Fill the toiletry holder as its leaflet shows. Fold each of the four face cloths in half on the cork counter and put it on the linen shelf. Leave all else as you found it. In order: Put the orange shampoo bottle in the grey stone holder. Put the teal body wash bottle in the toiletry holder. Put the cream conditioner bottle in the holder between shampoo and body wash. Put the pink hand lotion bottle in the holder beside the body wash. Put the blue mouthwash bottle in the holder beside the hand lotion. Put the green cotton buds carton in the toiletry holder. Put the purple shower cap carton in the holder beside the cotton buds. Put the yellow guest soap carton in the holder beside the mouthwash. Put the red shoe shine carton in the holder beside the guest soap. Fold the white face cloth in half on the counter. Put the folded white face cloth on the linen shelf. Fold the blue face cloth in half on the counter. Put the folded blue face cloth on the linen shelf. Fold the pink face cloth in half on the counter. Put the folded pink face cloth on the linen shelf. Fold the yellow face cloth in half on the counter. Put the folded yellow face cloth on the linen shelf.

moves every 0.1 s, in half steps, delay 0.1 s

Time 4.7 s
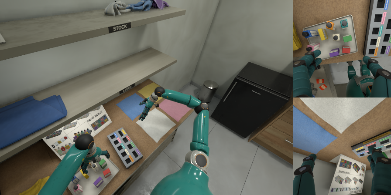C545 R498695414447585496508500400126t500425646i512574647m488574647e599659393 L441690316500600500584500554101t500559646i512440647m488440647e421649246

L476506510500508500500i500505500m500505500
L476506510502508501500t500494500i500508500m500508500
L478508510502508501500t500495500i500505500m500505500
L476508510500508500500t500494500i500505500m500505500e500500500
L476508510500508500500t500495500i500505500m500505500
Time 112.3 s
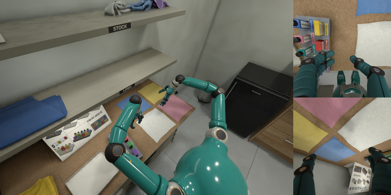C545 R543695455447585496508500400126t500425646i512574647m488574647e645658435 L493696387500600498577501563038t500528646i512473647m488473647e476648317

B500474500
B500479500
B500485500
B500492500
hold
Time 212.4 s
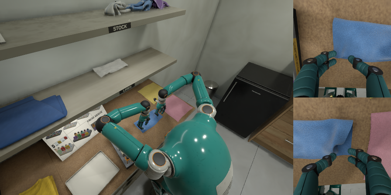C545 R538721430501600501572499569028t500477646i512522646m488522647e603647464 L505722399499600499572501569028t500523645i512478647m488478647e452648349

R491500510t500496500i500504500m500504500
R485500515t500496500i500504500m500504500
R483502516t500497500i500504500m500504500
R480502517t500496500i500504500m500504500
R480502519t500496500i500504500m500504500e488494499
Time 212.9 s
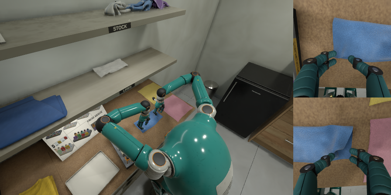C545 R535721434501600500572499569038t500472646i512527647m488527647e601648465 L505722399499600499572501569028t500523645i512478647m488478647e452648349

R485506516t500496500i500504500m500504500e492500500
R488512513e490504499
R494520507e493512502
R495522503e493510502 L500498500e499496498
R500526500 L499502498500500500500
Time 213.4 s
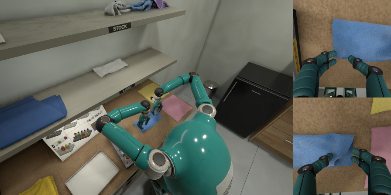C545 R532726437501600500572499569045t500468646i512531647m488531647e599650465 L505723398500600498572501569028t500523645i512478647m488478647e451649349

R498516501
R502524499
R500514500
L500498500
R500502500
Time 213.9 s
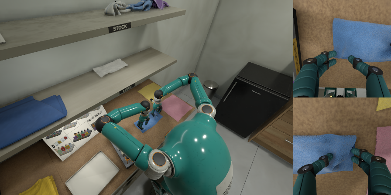C545 R532730437501600500572499569045t500468646i512531647m488531647e598651465 L505722399499600499572501569028t500523645i512478647m488478647e452648349

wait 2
Rt500504499i500498499m500497499
Rt500510498i500493499m500493499
R498500499t500515496i500489498m500488498
Rt500514496i500489498m500489498
Rt500510497i500490498m500491498
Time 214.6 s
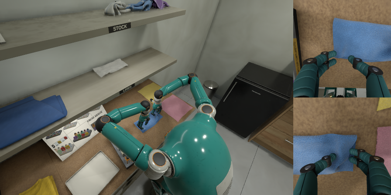C545 R531730437501600500572499569022t500482642i512522645m488521645e598651465 L505722399499600499572501569028t500523645i512478647m488478647e452648349

Rt500504500i500495500m500496500
Rt500500501i500498500
R499500498t500495502i500503501m500503501
Rt500491503i500506502m500506502
Rt500491503i500507502m500507502
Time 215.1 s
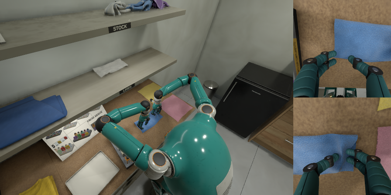C545 R531730437501600500572499569021t500481643i512519645m488519645e597651465 L505722399499600499572501569028t500523645i512478647m488478647e452648349

hold
hold
Rt500502500i500498500m500498500
Rt500508498i500494499m500493498
Rt500513496i500490498m500489497
Rt500512496i500490497m500490497
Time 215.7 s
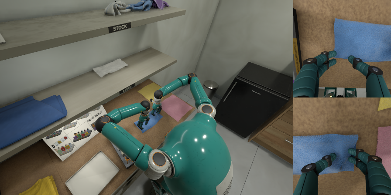C545 R531730437501600501572499569023t500480644i512520646m488520646e597651465 L505722399499600499572501569028t500523645i512478647m488478647e452648349

Rt500510497i500491498m500491498
R498500499t500505499i500495499m500495499
Rt500505499i500495499m500495499
Rt500502500i500498500m500498500
Ri500498500m500498500
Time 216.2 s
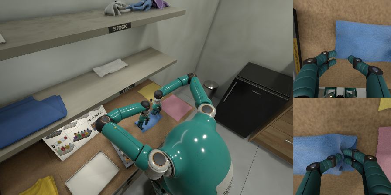C545 R531730437501600500572499569001t500491642i512510644m488509644e597651465 L505722399499600499572501569028t500523645i512478647m488478647e452648349

R501500498t500502500i500497500m500498500
R499500498t500504499i500496499m500496500
Rt500507497i500494498m500494498
Rt500508497i500493498m500493498
hold
Rt500509497i500493498
R498500499t500509496i500492497m500493497
Rt500510496m500492497
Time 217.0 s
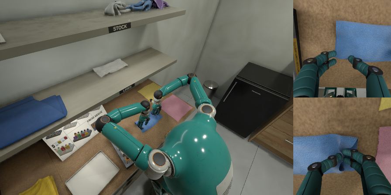C545 R531730436501600501572499569000t500492643i512509645m488508644e597651465 L505722399499600499572501569028t500523645i512478647m488478647e452648349

Ri500491497
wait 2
Rt500510495i500490496m500491497
hold
Rt500511495
R500494500
R500488500
R499480502
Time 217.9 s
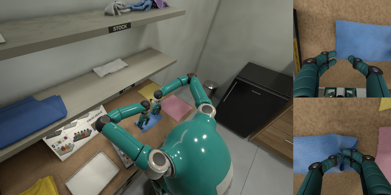C545 R531728436500600501572499569000t500492643i512509645m488508645e597651465 L505722399499600499572501569028t500523645i512478647m488478647e452648349

R501474502m500491496
R501472504
R501474504
R501478502
R501484502
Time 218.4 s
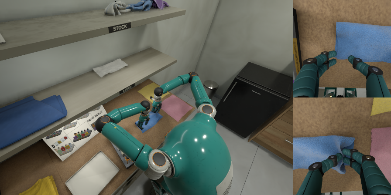C545 R531722437500600500572499569000t500492643i512509645m488508645e599648464 L505722399499600499572501569028t500523645i512478647m488478647e452648349

R499492502
hold
R500500500
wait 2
R501500502t500508497i500493498m500494498
R503498503t500499500i500501500m500502500
R503498505t500493502i500505501m500506501
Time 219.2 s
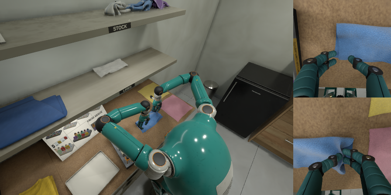C545 R531720438501600500572499569000t500492644i512509646m488508645e599647464 L505722399499600499572501569028t500523645i512478647m488478647e452648349

R503498505t500492502i500506501m500507501
R503498505t500489502i500508501m500509501
Rt500495500i500505500m500505500
R503498505t500493500i500506500m500507500
R503498505t500497500m500504500
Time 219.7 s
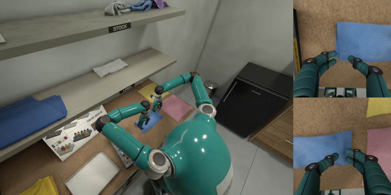C545 R532720439501600500572499569018t500482645i512517647m488517646e600647464 L505722399499600499572501569028t500523645i512478647m488478647e452648349

R503498505t500494500i500507500m500507500
R503498505i500505500
hold
hold
Rt500499500
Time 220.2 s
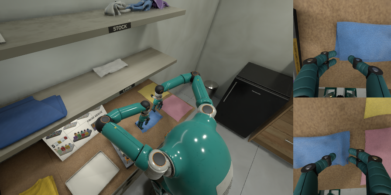C545 R532719440501600500572499569032t500475645i512524647m488524646e601647464 L505722399499600499572501569028t500523645i512478647m488478647e452648349

hold
Rt500499500i500501500 Lt500501500i500499500m500499500
R496502501 L495502509
R491504504t500498500i500502500m500501500 L491502518t500502500i500497500m500497500
R485506508500498500500 L485504529500498500500t500502500
R483508510t500498500i500502500m500503500 L481504536t500503500i500496500m500496500
R481510509500496500500m500502500 L478504539500498500500
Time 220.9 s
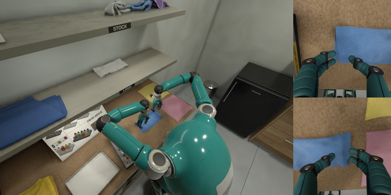C545 R530720441501600500572499570035t500473645i512526647m488525646e599648464 L503723404499600499571501570033t500526645i512476647m488476647e452649351

R481510507t500498500i500502500m500503500 L478504539500496500500t500503500i500497500m500497500
R483510508500498500500 L479506538
R485512508m500501500 L482510534t500502500
R487516509 L486514525i500499500
R490520505e488502499 L491518516
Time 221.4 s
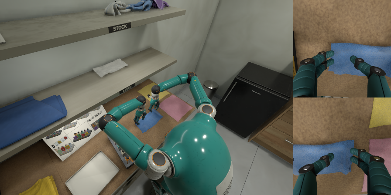C545 R525723443501600500570499571040t500471645i512528647m488528646e595650464 L497725413500600499570501571040t500529645i512472647m488472647e455652354

R493518502e492504500 L493516508
R496512501e496506501 L496512505
R499508502e500502500
Re500500500
hold
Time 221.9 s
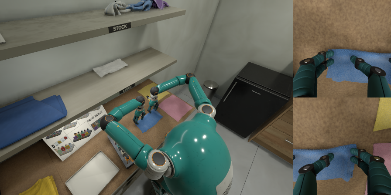C545 R524726444501600501570499571040t500471645i512528647m488528646e594650464 L496727415499600499570501571040t500529645i512472647m488472647e455653355

hold
hold
hold
R500506500 L500506500
R500510500 L500508500
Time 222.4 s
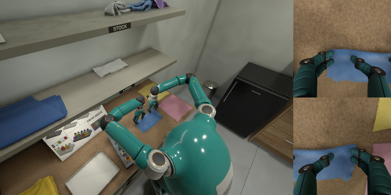C545 R524727444501600500570499571040t500471645i512528647m488528646e594651464 L496727415499600499570501571040t500529645i512472647m488472647e455654355

R500512500 L500512500
R500512500 L500514500
R501512498 L500512500
R500510500 L500510500
R500508500 L500508500500498500500
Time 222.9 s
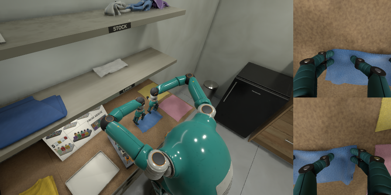C545 R524730444501600500570499571040t500471645i512528647m488528646e593653465 L496730415499600499570501571040t500529645i512473646m488472647e455656355

R500508500t500499500 L498506499
L498506499
Li500498500
Rt500498501
Rm500500501 Li500497501
Li500498501
Rt500503500i500497500m500498500 L500506500t500497499i500502500m500503499
R499506498t500506499i500495499m500495499 Lt500494499i500504500m500505499
L502504501
R497508497t500506499i500495499m500495499 L501504502t500495499m500505499
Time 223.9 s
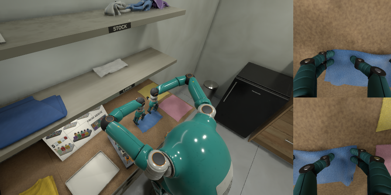C545 R524730444501600501570499571036t500474645i512526646m488527646e593653465 L496731415499600499570501572036t500527645i512475646m488473646e455656356

Ri500496500m500496500 L501504502t500495499i500503499m500505499
R498506499t500504499i500496500m500496500
R498506499t500504499i500496500m500496500 L501504502m500504500
R497506497m500495499 Lt500497500i500502500m500504500
Ri500496499 L501502502i500502500
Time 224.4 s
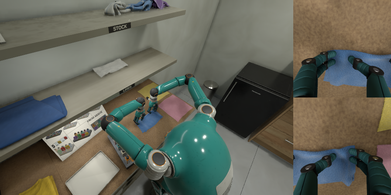C545 R523730443501600501570499571029t500478644i512523646m488525646e592653464 L497731416499600499570501572028t500522644i512478645m488476646e455656356

R497506497 Li500502500m500504500
Rt500503500 L501504502t500497500i500502500m500504500
Ri500497500m500497500 L503504503i500502500m500504500
R497506497i500497500 Li500502500m500505499
Rt500502500i500497500m500496500 L501504502t500497499i500502500
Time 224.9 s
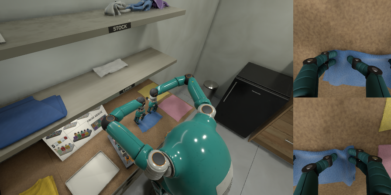C545 R523730443501600501570499571025t500480644i512521646m488523646e591653464 L497731417499600499570501572024t500520644i512481645m488478646e456656357

R497506497i500496500 L501504502i500502500m500505499
Rt500502500 L503504503
R497506497m500495500 Lt500498500m500504500
R497506497t500502500i500496500 L501502502i500501500
R497506497i500496499m500495499 L501502502
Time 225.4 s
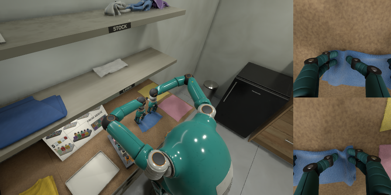C545 R522730442501600501570499571021t500482644i512520646m488522646e591653464 L498731417499600499570501572019t500518644i512482645m488480646e456656357

R497506497t500502500 L503504503t500498500i500502500m500504499
R497506497i500496499m500495499 L503504503m500504499
R497506497
R497506497t500501500m500495500 L503502503t500499500i500502500m500505500e502496501
R497506497t500501500 Lt500499500e505492504
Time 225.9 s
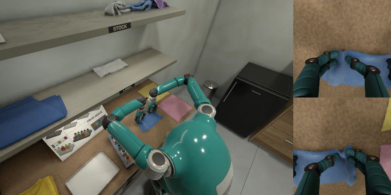C545 R522730442501600501570499571016t500485644i512517645m488519645e590653464 L498731417499600499570501572016t500516644i512484645m488481646e457656358

R497506497i500497500 L503504503t500499500
R497506495t500501500 Lt500498500i500502500m500504499
R497506497m500495499 L501504502m500505499
R497506497t500501500
Ri500497499 Lt500498500
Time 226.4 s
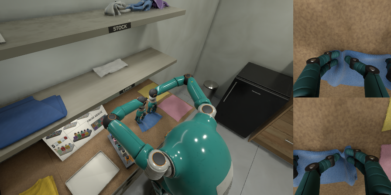C545 R522730441501600501570499571013t500486644i512516646m488518646e590653464 L499731418499600499570501572012t500514644i512487645m488482646e457655358

Li500501500
Rt500503499i500495499m500494499 Lt500496499i500503499m500507498
R497506497t500509496i500491497m500489497 L501504502t500490496i500508497m500513496
R497504497t500515493i500486495m500484495 L503504503t500484492i500513495m500518494
R497504497t500514494i500487495m500485495 L503502503t500485492
R497502497t500513494 L501500502t500487494i500511496m500513495
R497502497t500513494i500488496m500487495 L501500502
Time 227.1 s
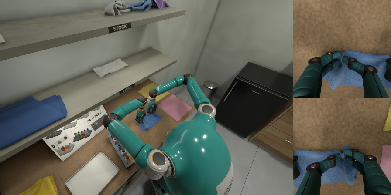C545 R521730441501600501570499571004t500491642i512511644m488513645e589653464 L499731418499600499570501572001t500509642i512491644m488490645e458655359

R497502497 L501500502t500487494
Lm500513495
R499500498t500513494m500487495 L501498502t500487494
Ri500487495
L500500500t500486494i500511496
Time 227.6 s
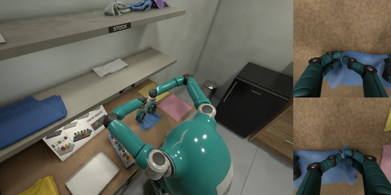C545 R521730441501600501570499571004t500491642i512511645m488512645e589653464 L500731419499600499570501572001t500509642i512491644m488490645e458655359

Rt500514493m500487495 Lt500486493i500512495
Lm500513494
Lt500486493m500514494
R501496498 L500496500
R501488498 L501488498
R501480498m500487495 L501480498501502498500
R503474497 L503474497
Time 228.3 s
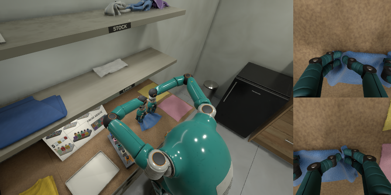C545 R521728440501600500570499571003t500491642i512511645m488511645e589652464 L500728418500600500570501571001t500508643i512491645m488490645e458654358

R504472495 L504472495
R504470495499500502500i500486494 L504470495502500501500
R507464492501500504500 L505464491503500503500
R511456484505500506500 L509456484505500506500
R514448479507500506500 L514448479507500506500
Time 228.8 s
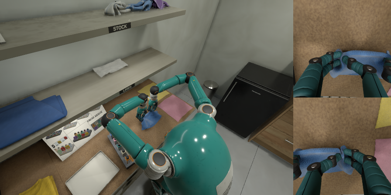C545 R523718438498600502570500571003t500491643i512511645m488510645e593647464 L501719416498600502570500571001t500508643i512491645m488490645e457648356

R514442475508500507500 L515442475508500509500
R516440473508500509500e519460493 L516440473508500509500e500476492
R516440473508500509500 L516440473508500509500e501452484
R514440475508500509500 L514440475508500509500
R511436476508500509500 L511436476508500509500
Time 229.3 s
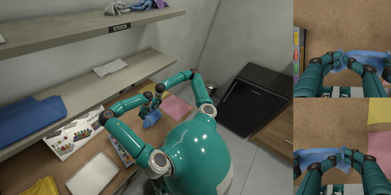C545 R526702431490599510570500571003t500491643i512511645m488510645e598637462 L505702410490599510570500571001t500508643i512491645m488490645e457636352

R507430475508502509500 L508432473508500509500
R501420473510500509500 L503420474509500511500
R497416474512500510500 L499416475511500512500
R497416476511500512500 L497416476511500512500
R495416476511500512500e498454479 L495414476511500512500e509448463
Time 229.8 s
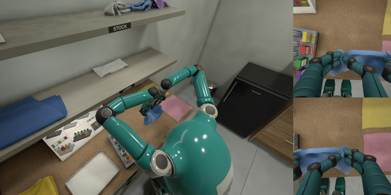C545 R527680424480596520571500571003t500491643i512511645m488510645e599627458 L506681403480596520570500571000t500508643i512491645m488490645e458623345

R494414477512500510500e497452476 L495414476509500511500e511448462
R492414479511500512500e495456476 L494414477511500512500e511454464
R490414483511500512500e495458476 L490414483511500512500e512458466
R487414486513500512500e493460475 L487414486511500514500
R485414487513500512500e493464475 L486416490513500514500
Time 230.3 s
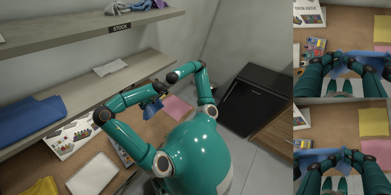C545 R525657419470590530571500571003t500491643i512511645m488510645e597615451 L503657398470591530570500571000t500508643i512491645m488490645e461610335

R484414489513500512500e493464475 L484414489513500514500
R484414491513500512500e493464473 L484414489513500514500
R482414491513500514500 L484412489513500512500
R482414491513500514500 L484416489513500512500
R484412491515500515500 L484414491513500514500
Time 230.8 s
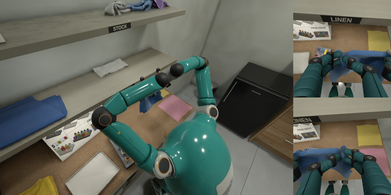C545 R520633417459582540571500571003t500491643i512511645m488510645e595606444 L499634395460582540570500571000t500508643i512491645m488490645e464603326

R483416493515500513500 L481416493515500515500
R477420502515500515500 L477420502515500515500i500512495e514480475
R469426512516500515500e495478476 L469426512514500517500t500486493
R464436523516500515500e495482482 L464436523516500517500
R461444528516500515500 L463446529516500515500
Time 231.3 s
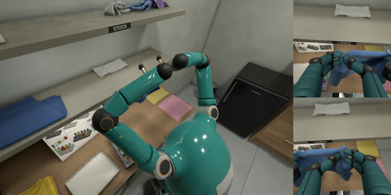C545 R513612418449570551571500571003t500491643i512511645m488510645e592599437 L491612397449569551570500571000t500508643i512491645m488490645e468598321

R465458527513500514500 L466458525513500512500
R475472520509500511500 L474472519510500509500
R488484511 L488484511
L497494503501500502500
hold
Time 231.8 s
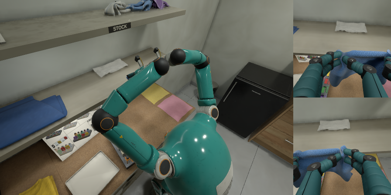C545 R507605423444562555571500571003t500491643i512511645m488510645e591598436 L486605401444562555570500571000t500508643i512491645m488490645e468598321

hold
hold
hold
hold
hold
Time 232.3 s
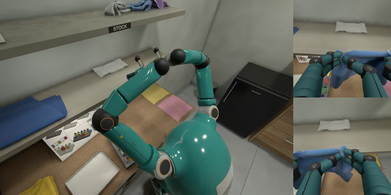C545 R507605423444562556571500571003t500491643i512511645m488510645e591598436 L486605401444562555570500571000t500508643i512491645m488490645e468598321

hold
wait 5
R498500499 L499502502
R492506506502500501500 L494506507502500501500
R483512514 L485512515
R474518524501500502500 L472518523501500502500
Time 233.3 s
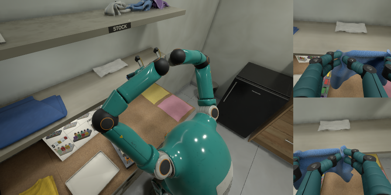C545 R506605424444561556571500571003t500491643i512511645m488510645e590599437 L485606402444561556570500571000t500508643i512491645m488490645e467599321

R468522532503500503500 L466522530503500503500
R465526534503498503500 L465524534503500503500
R466526532503498503500 L466524532503500503500
R468524530503500503500 L468524530503500503500
R471526529503500503500 L471526529503500503500
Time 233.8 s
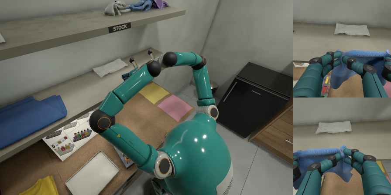C545 R497612432442559557570500571003t500491643i512511645m488510645e587604441 L476612410442559557570500571000t500508643i512491645m488490645e462604324

R471526527503500503500 L471526527
R473526528503500503500 L471526527503500503500
R473526528 L471526527
R471526529503500503500 L473526530503500503500
R471524527e492512506 L473522528
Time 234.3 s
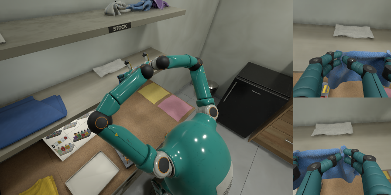C545 R490618440441556559571500571003t500491643i512511645m488510645e584609444 L468619418441556558570500571000t500508643i512491645m488490645e459609326

R474520526501500502500e494510505 L474520526501502502500e494510505
R476516524 L474518524
R476516524 L476516524502500501500
R476518524502500501500 L476518524
R476516524 L476516524
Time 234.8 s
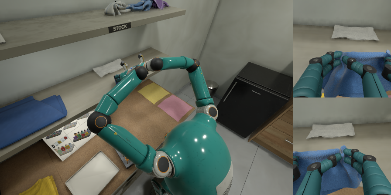C545 R482624447441554559571500571003t500491643i512511645m488510645e581612445 L461624425440554559571500571000t500508643i512491645m488490645e458612329

R477516522 L476514524501500502500
R476514524 L477514522
R476514524501500502500 L477516522
R479516523 L477514522
R482512518 L482512520
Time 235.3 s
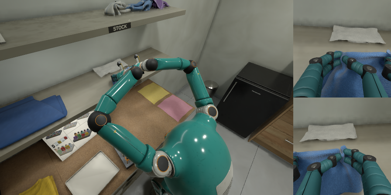C545 R476628453440553560571500571003t500491643i512511645m488510645e578615447 L454628431440553559570500571000t500508643i512491645m488490645e456615332

R488508513 L486508513502500501500
R492504506 L492504506
hold
R500500500 L500500500
hold
